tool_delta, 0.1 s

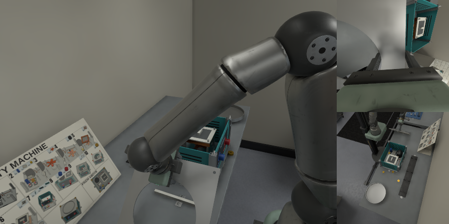R -2 454 517, 28 74 61, 30 -67 67, 67. Base. Camera 671, -2 44 90, 100 5 0

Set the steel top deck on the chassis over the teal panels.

R500507492502500500490 B500500500
